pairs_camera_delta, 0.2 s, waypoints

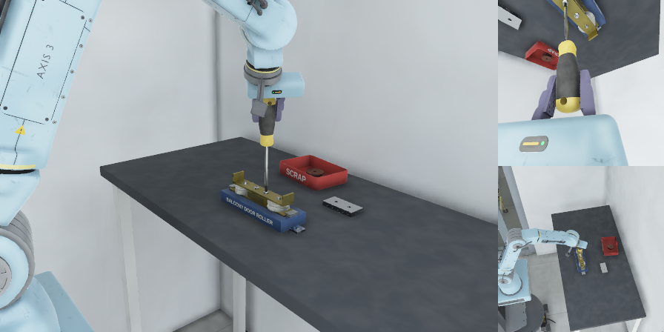R 19 -100 872, -6 71 70, -99 6 -14, 33. Base. Camera 412, 1 -94 -33

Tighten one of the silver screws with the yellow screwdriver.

position x=-1 y=+4 z=+7 rotation rx=-0.5 ry=+13.0 rz=+5.2 grip=-33 | base forward=+0 left=+0 turn_left=+0.0
